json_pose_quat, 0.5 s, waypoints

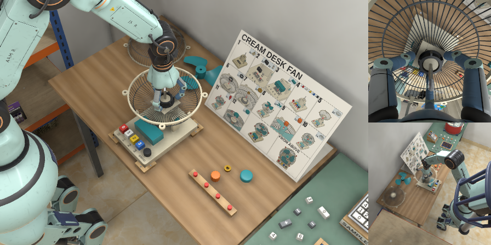R 433 -146 151, 0 0 -100, -5 -100 0, 66, tips 0 -41 146, 36 21 147, -35 21 146. Base. Camera -75 -794 1168, 39 43 -81, 74 -67 0
{"arm": {"position": [0.433, -0.146, 0.151], "rotation": [0.002, -1.000, 0.025, -0.002], "gripper": 0.066, "thumb": [0.000, -0.041, 0.146], "index": [0.036, 0.021, 0.147], "middle": [-0.035, 0.021, 0.146]}, "base": [0.000, 0.000, 0.000]}

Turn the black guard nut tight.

{"arm": {"position": [0.432, -0.147, 0.151], "rotation": [-0.001, -0.855, -0.518, -0.002], "thumb": [0.000, -0.042, 0.146]}}
